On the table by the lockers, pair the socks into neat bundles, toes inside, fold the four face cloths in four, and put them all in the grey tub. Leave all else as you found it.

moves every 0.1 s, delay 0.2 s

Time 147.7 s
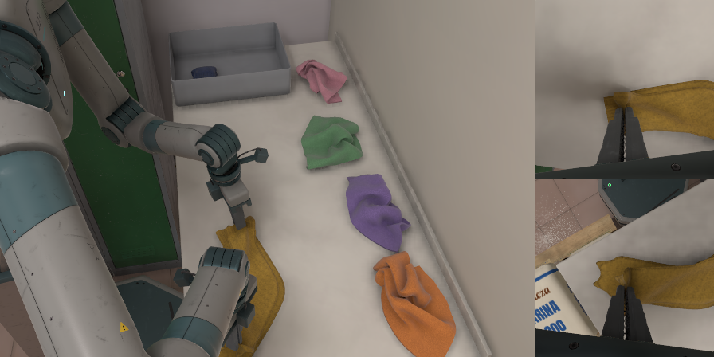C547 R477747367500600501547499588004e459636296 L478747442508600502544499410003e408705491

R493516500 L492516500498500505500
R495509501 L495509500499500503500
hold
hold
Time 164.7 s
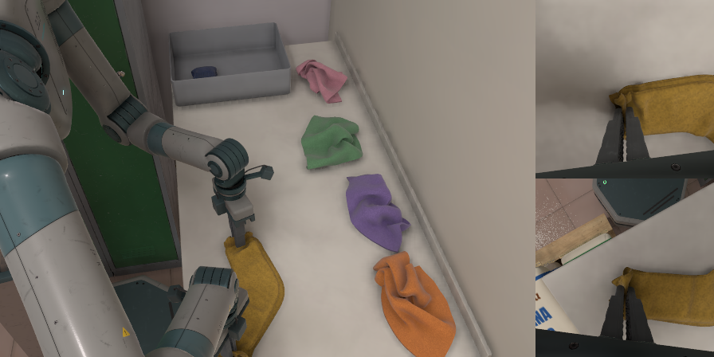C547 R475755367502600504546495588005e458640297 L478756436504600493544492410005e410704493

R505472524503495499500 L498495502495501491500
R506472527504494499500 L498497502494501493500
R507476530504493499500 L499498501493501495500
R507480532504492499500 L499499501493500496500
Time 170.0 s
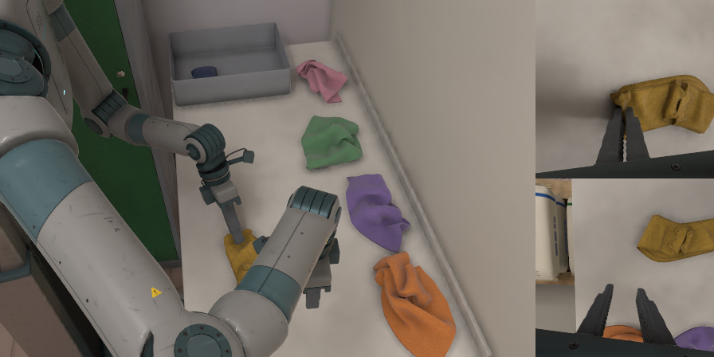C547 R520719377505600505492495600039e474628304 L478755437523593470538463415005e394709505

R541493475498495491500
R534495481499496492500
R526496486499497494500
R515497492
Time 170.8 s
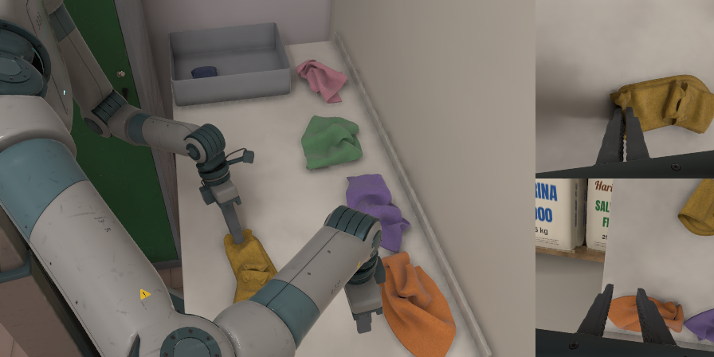C547 R538717365517599503484500599039e473625302 L478755437523593470538463415005e394709505

Le503500504
Le510497515
Le519494527
Le526490534
Le529487537
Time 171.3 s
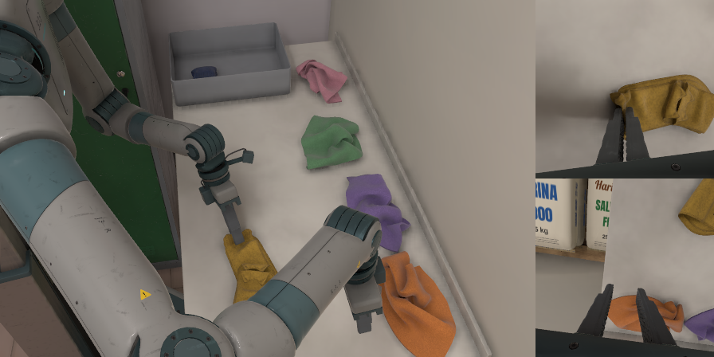C547 R538717365517599503484500599039e473625302 L478755437523593470538463415005e395708507

Le531484536
Le532482535
Le533480533
Le534479531
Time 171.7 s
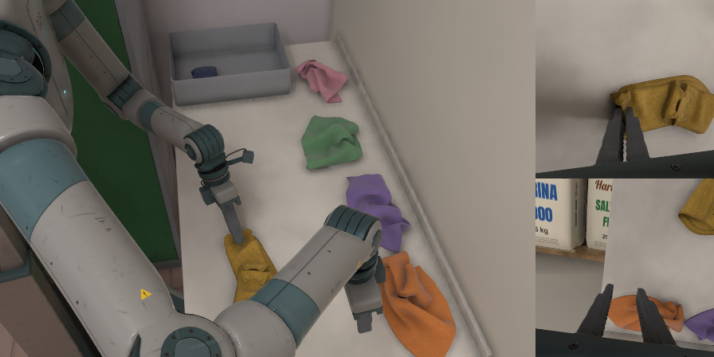C547 R538717365517599503484500599039e473625302 L478755437524593471538463415005e404705518

L499495500500501499500e530481523
L501489498e522487511
L503481494502502497500e518492500
L505473489503502496500e519494491
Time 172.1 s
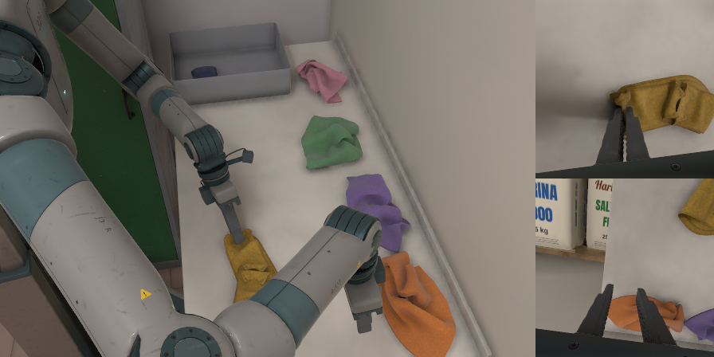C547 R538717365517599503484500599039e473625302 L478753437524592471538463415005e416697528

L507468485504503495500
L508467483505504495500
L509468479505506495500
L509470477505507495500
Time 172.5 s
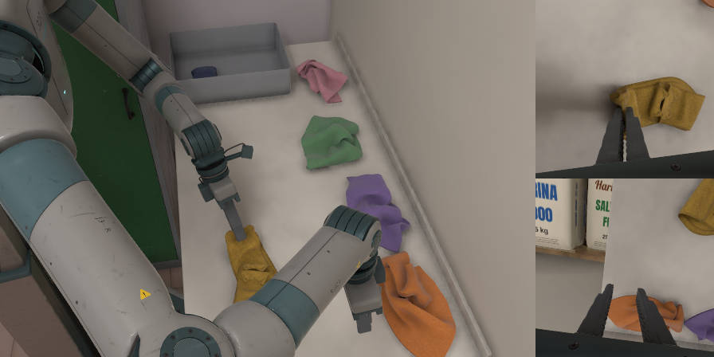C547 R538717365517599503484500599039e473625302 L480744432528592473533465412005e422696524

L510471473505508495500
L511473471505508495500
L511479469505508496500e529486470
L510487468505509497500
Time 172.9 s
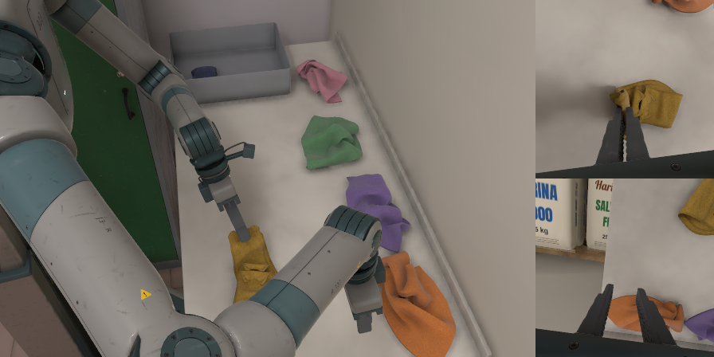C547 R538717365517599503484500599039e473625302 L483736425531592476525468409005e428694518

L509496466505509499500
L508503464504509500500
L506508464503509502500
L504512465503509503500e518486468
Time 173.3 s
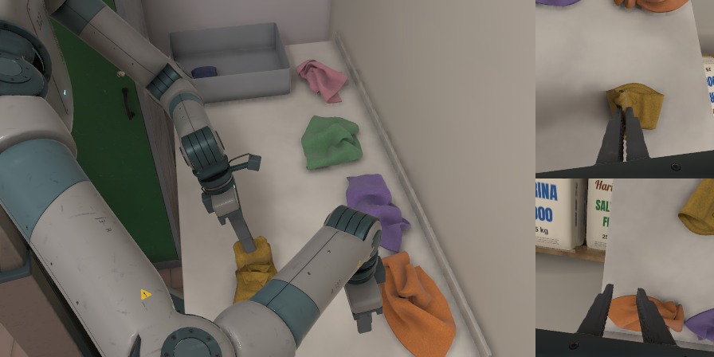C547 R538717365517599503484500599039e473625302 L487733414531593479515473405005e437689508

L502517468503509505500e518485470
L502522471502508506500e515487471
L500526477502506507500e509491472
L499526482502505506500
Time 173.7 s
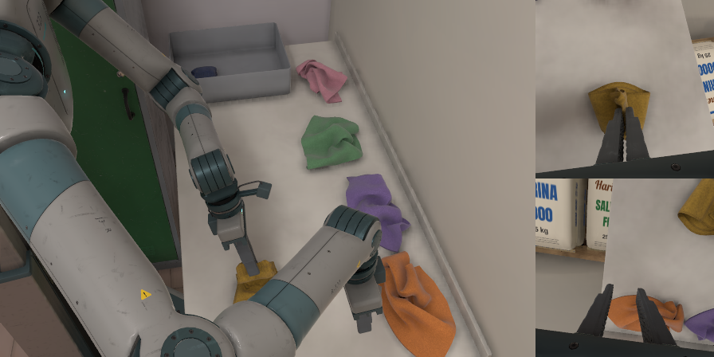C547 R538717365517599503484500599039e473625302 L488738401524595480506478403005e443684494

L499523488503503505500
L498518493503502504500e506493483
L498512496e507493489
hold
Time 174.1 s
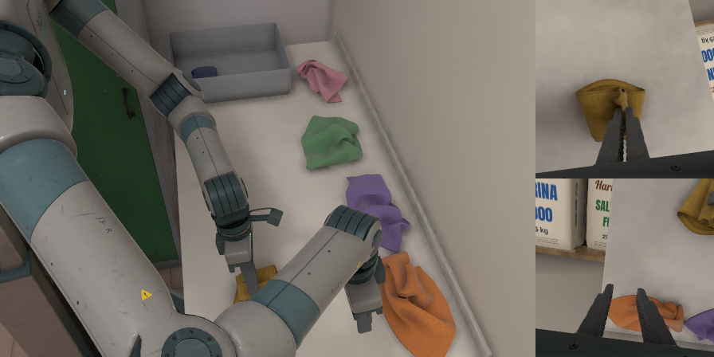C547 R538717365517599503484500599039e473625302 L488746396517597482503481402005e444683488

hold
L499500501
hold
hold
hold
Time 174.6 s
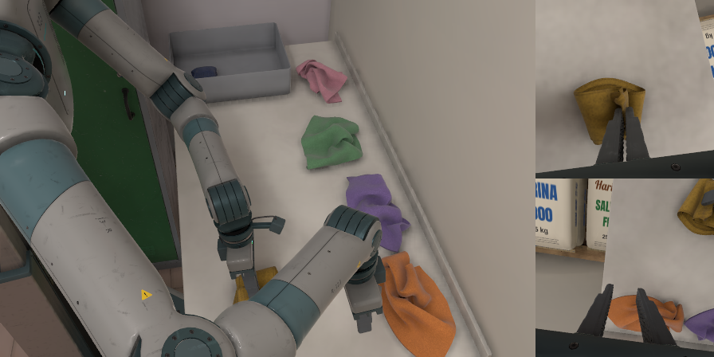C547 R538717365517599503484500599039e473625302 L488749395516597483503482402005e445682486

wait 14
Le506494499
L499499500e511489501
Le516485503
L499499498500500501525e516485500
L499499492e511488492
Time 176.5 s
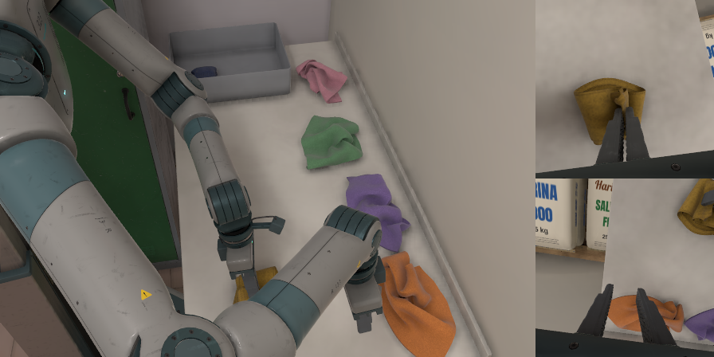C547 R538717365517599503484500599039e473625302 L488749395516597483503482402005e446680486

L499496487500500501524
L499490486
L499485490500500500507e509488491
L499481495e511487497
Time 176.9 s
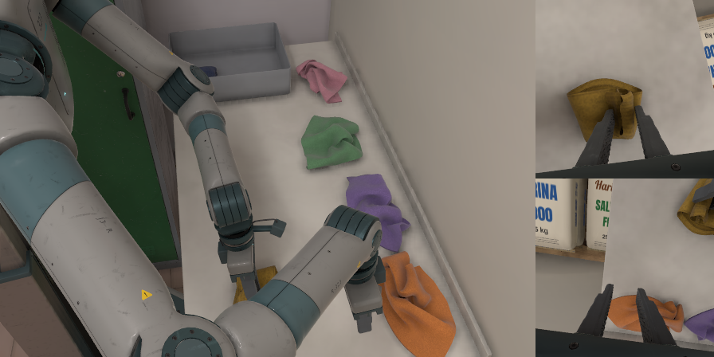C547 R538717365517599503484500599039e473625302 L488748392515597483503482402034e450676484

L499480500500500499508
L498479504
L499481505500500500500
L499486504
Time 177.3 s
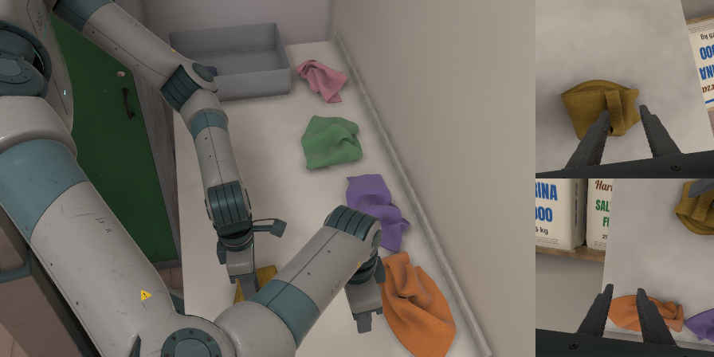C547 R538717365517599503484500599039e473625302 L488743391515597483503482402050e453673483

hold
hold
hold
hold
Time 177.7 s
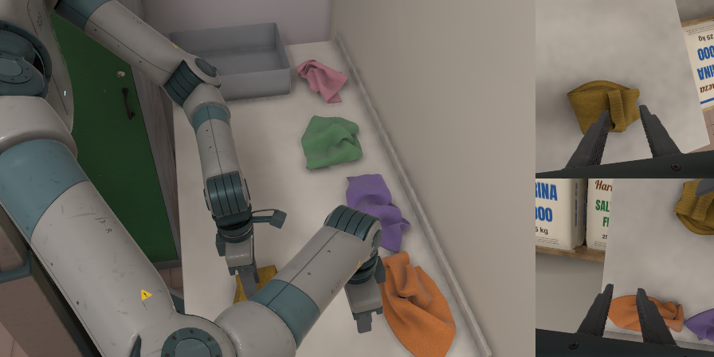C547 R538717365517599503484500599039e473625302 L488739392515597483503482402050e454672485

L498498503500497501504
L499497505500493502512
L499496508500487504500
L499496510500483506509
L498496512500480507500
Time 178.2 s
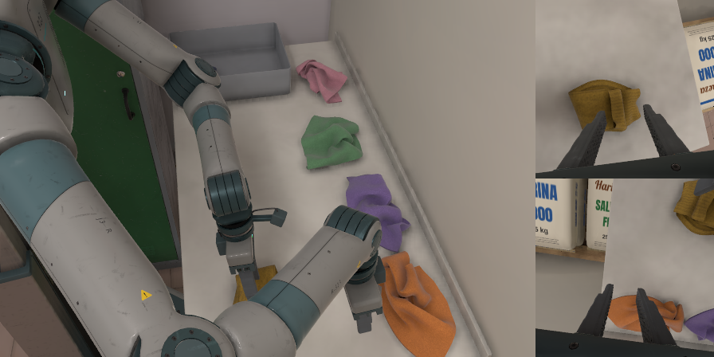C547 R538717365517599503484500599039e473625302 L488738393514598484508483402062e454672485

L499496512499479507508
L499497511499479507500e497503500
L499497510499479507508e497503500
L499498510499479507500e497503499
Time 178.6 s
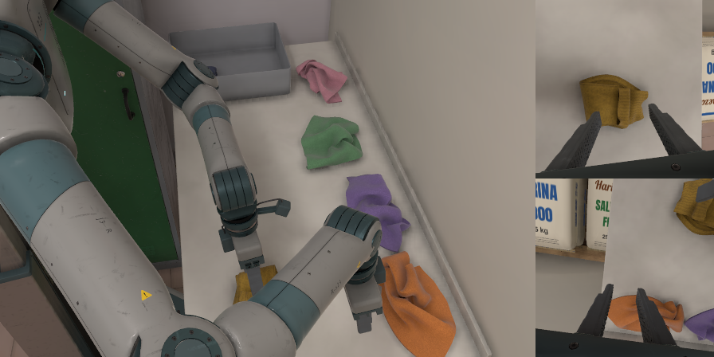C547 R538717365517599503484500599039e473625302 L488737396511598486528484405079e453674485

L499498508499478506508
L499499507499478506500
L499499506498478506507
L499499505498479505500
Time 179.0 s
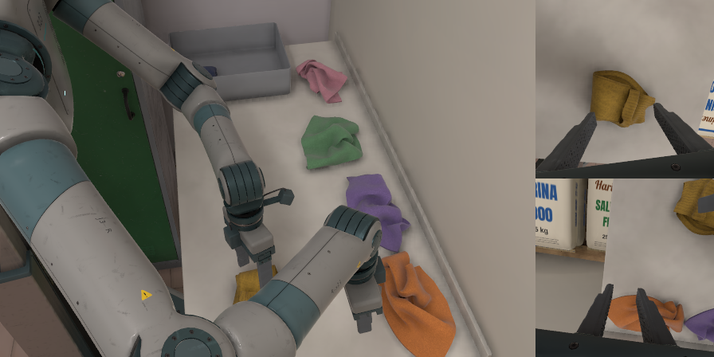C547 R538717365517599503484500599039e473625302 L489737399505599487554486417095e451676485

L499499504498479505505
L499499502498479505500e495505497
L499501501497478505505e498502499
L499502501497478505500
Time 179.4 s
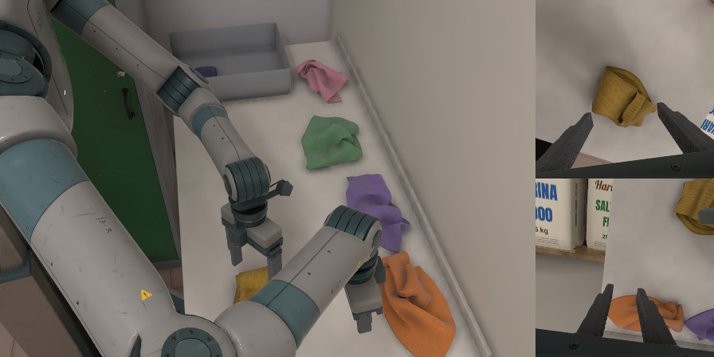C547 R538717365517599503484500599039e473625302 L489737400502599486571489431107e449678485

L499503501497478504505
L499503501497479504500e498503501
L499504500498479504506e502499503
L499505500498478505500e501500502
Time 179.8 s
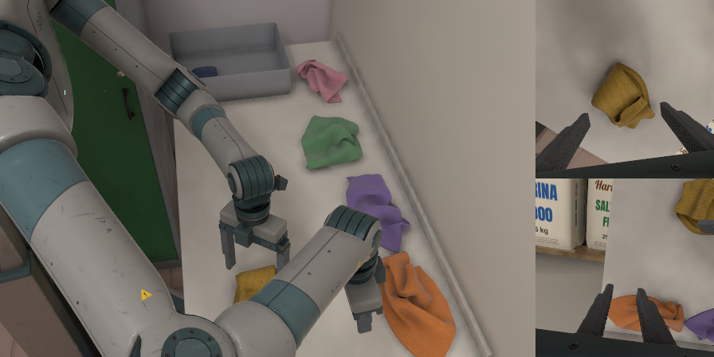C547 R538717365517599503484500599039e473625302 L489738400500599483588492454117e447680485

L499506501498478505504
L499506501497480504500
L499506501498482503500
L499505500498486502500
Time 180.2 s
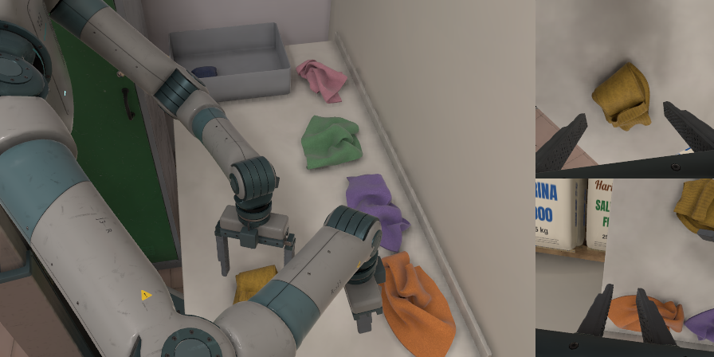C547 R538717365517599503484500599039e473625302 L489739400499598482597496475127e447680486

L499503500499490502500
L499501500499494501500
L499500501
hold
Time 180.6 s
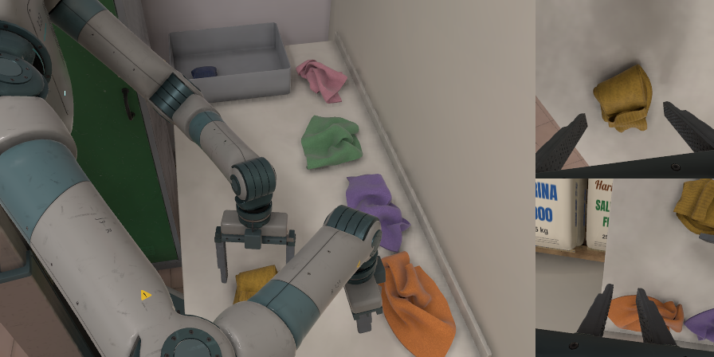C547 R538717365517599503484500599039e473625302 L489742400499598479600499493127e443683486

hold
hold
L500504501
L501510502
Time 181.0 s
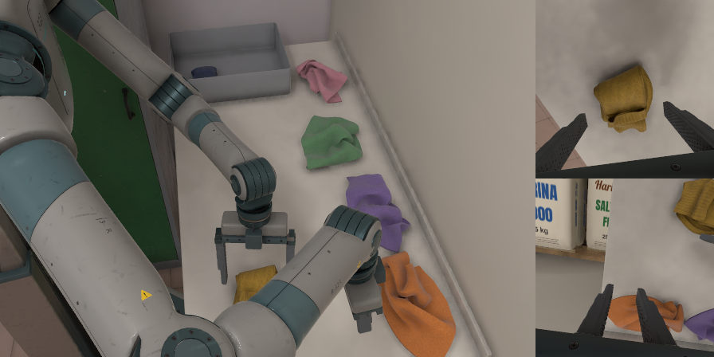C547 R538717365517599503484500599039e473625302 L489742400499598479600500495127e443684486

L502518503e503497501
L502524503e503497501
L502526503e501498500
L500525502500500500495e501499499
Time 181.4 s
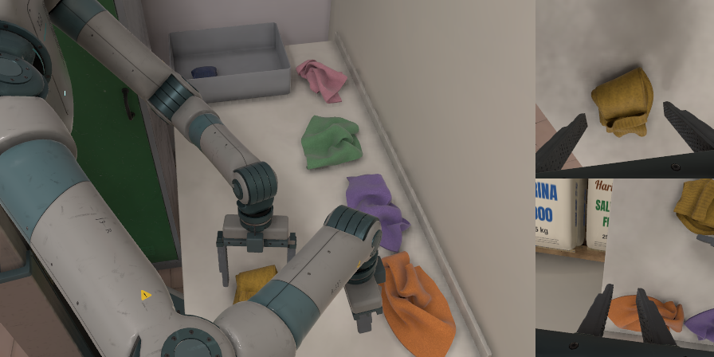C547 R538717365517599503484500599039e473625302 L490747401499598479600500495127e443683486

L499520501e501499498
L499515501e501499498
hold
hold
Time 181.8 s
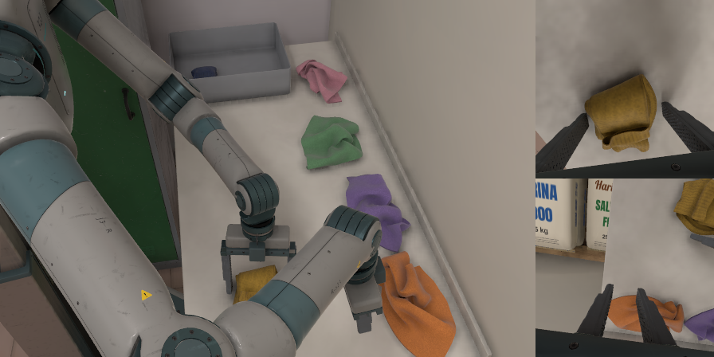C547 R538717365517599503484500599039e473625302 L490754401499598479600500495122e443683486

hold
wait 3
L499499501500500500497
hold
L499499500500500500497
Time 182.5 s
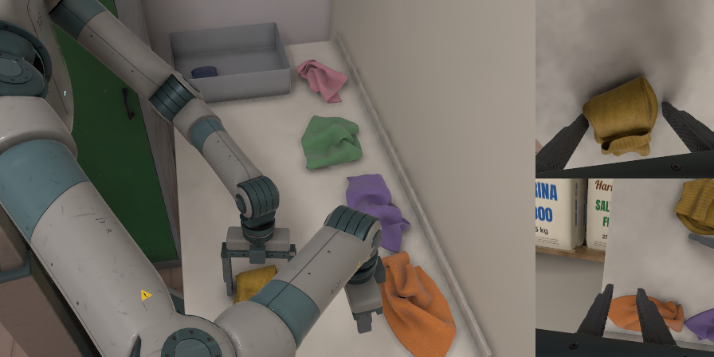C547 R538717365517599503484500599039e473625302 L491755401499598479600500495122e443683486

L499499500500500500497
L499499500500500499497
L498499501500500499497
L498499501500500500497
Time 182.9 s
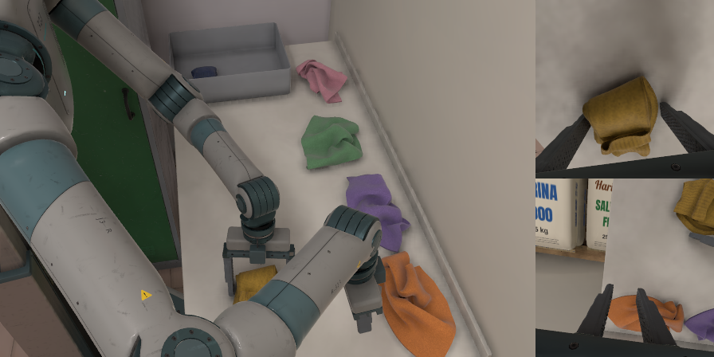C547 R538717365517599503484500599039e473625302 L491756401499598479600500495116e443683486

L498499501500500500497
L499499501500500500497
L499499500500500500497
L499499500500500500497
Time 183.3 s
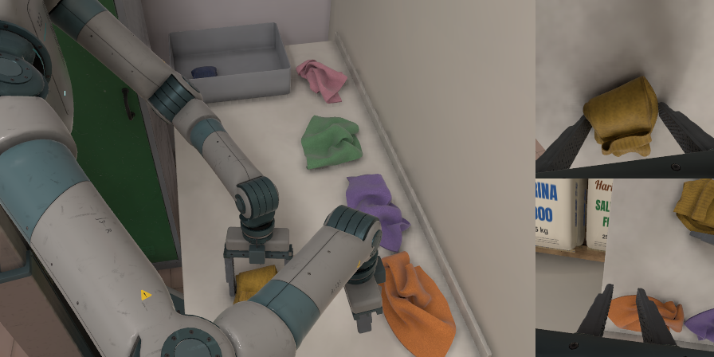C547 R538717365517599503484500599039e473625302 L490756401499598479600500495110e443683486

L499499500500500500497
L499499501500500500497
L499499501500500500497
L499498501499500500497
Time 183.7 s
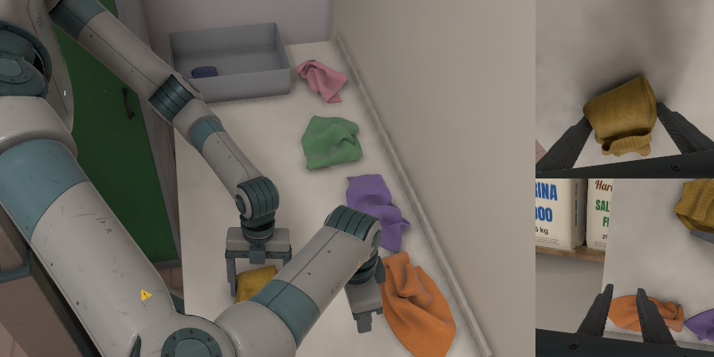C547 R538717365517599503484500599039e473625302 L490756401499598479600500495104e443683486

L499499501499500500497
L499499501500500500497
L498499500500500500497
L498499500500500499497
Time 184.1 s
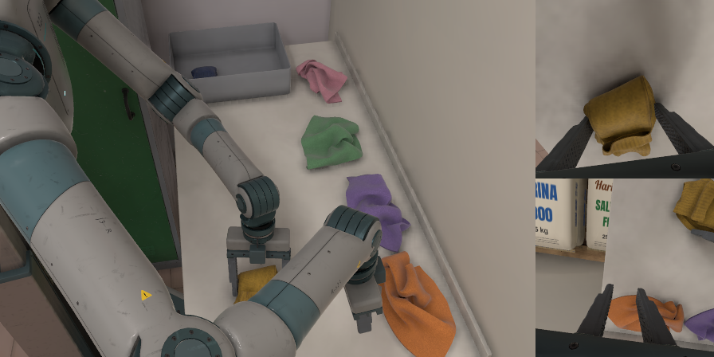C547 R538717365517599503484500599039e473625302 L491756401499598479600500495098e443683486

L499499500500500499497
L499499501500500500497
hold
hold
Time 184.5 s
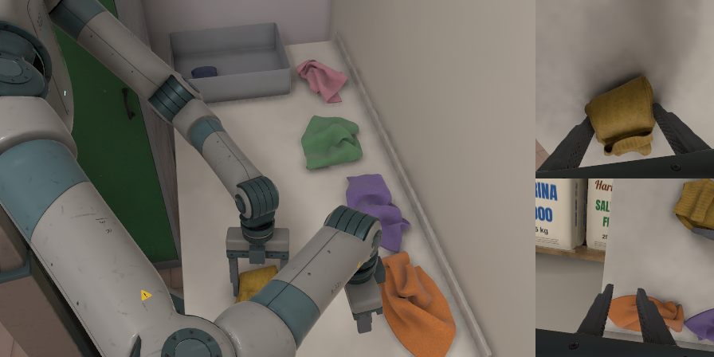C547 R538717365517599503484500599039e473625302 L490756401500598479600499495092e443684486

hold
L499499501500500500497
hold
L499499501500500499497
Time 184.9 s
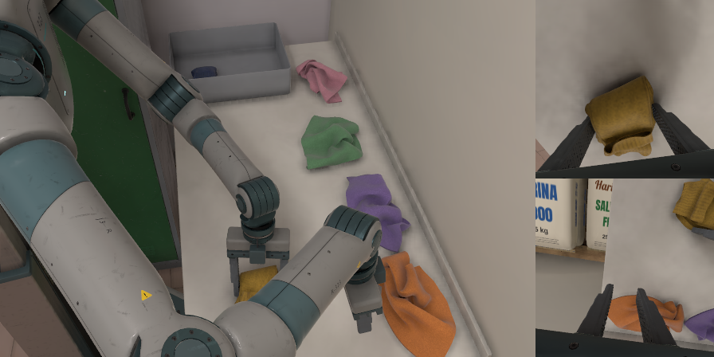C547 R538717365517599503484500599039e473625302 L491756401499598479600500495090e443683486

hold
L498499500500500500497
hold
L498499500500500500497
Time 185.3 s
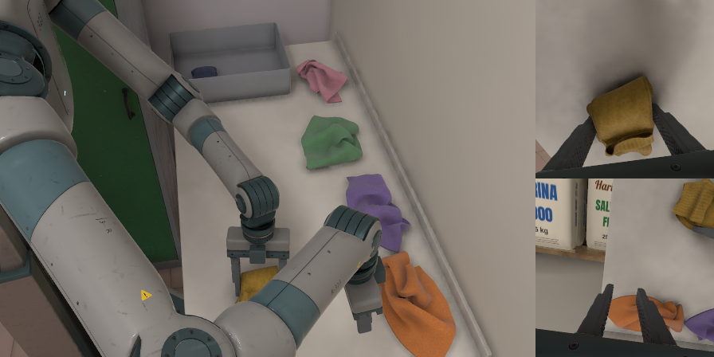C547 R538717365517599503484500599039e473625302 L491756401500598479600499494084e443684486

hold
L499499501500500500497
hold
L499499501500500500497
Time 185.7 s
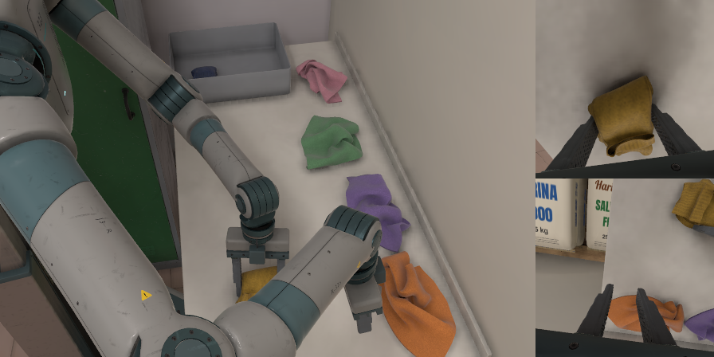C547 R538717365517599503484500599039e473625302 L490756401499598479600500495078e443684486

hold
L499499501500500500497
hold
L499498500500500500497
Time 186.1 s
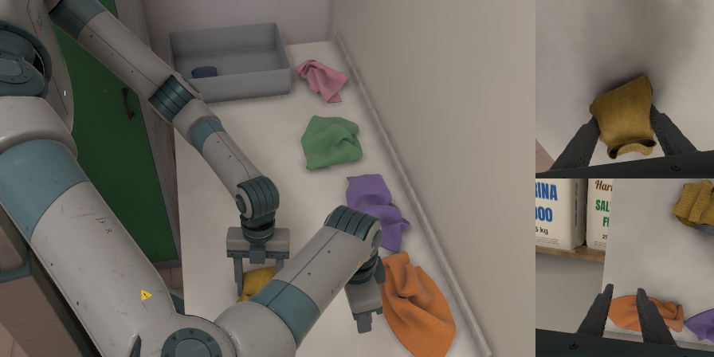C547 R538717365517599503484500599039e473625302 L491756401499598479600500494073e443684486

hold
L499499500500500499497
hold
L498499501500500500497
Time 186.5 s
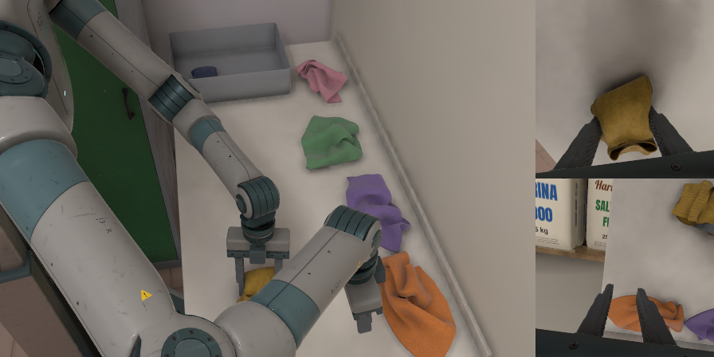C547 R538717365517599503484500599039e473625302 L491756401499598479600500494067e443683486

hold
L499499501500500500497
hold
L499499500500500500497
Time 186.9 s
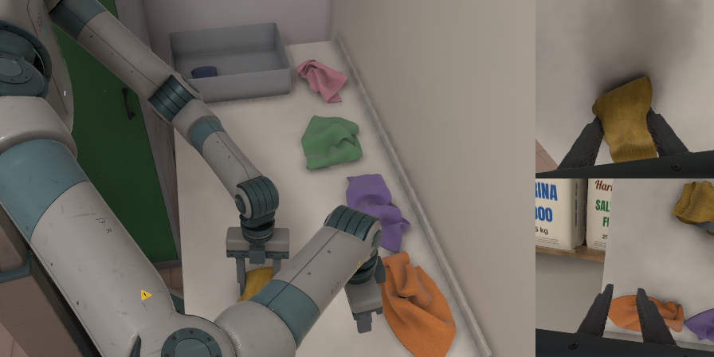C547 R538717365517599503484500599039e473625302 L490756401499598479600500494061e443684486

hold
L499499500500500500497
L499499501
L499499501499500500497
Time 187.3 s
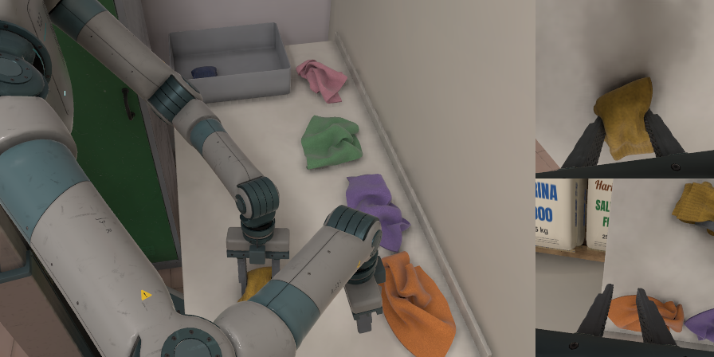C547 R538717365517599503484500599039e473625302 L491756401499598479600500494055e443683485

hold
L498499501500500500497
hold
L498499501500500499497
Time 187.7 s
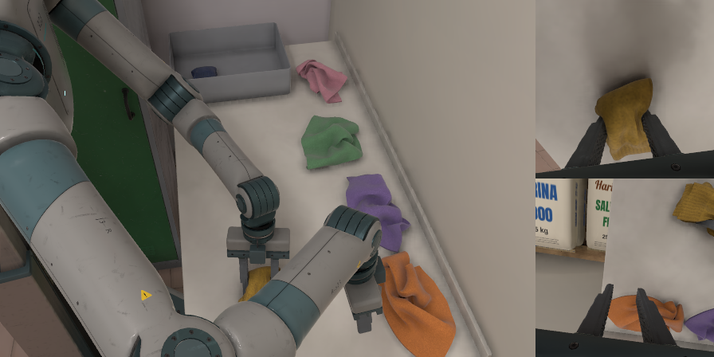C547 R538717365517599503484500599039e473625302 L491756401499598479600500494050e443684486

L499499500
L499499501500500500497
hold
L499499501500500500497
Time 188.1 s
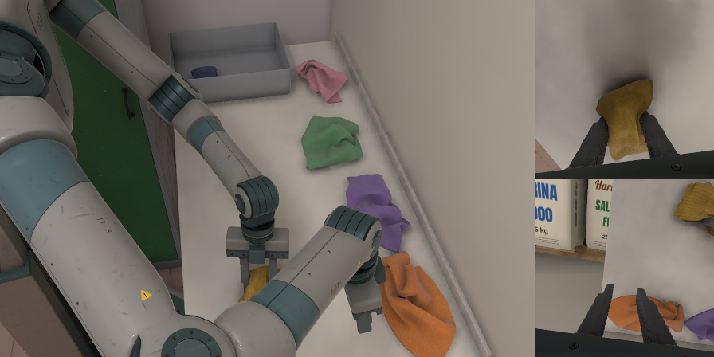C547 R538717365517599503484500599039e473625302 L490756401500598479600499495042e443684486

hold
L499499500500500500497
hold
L499499500500500500497
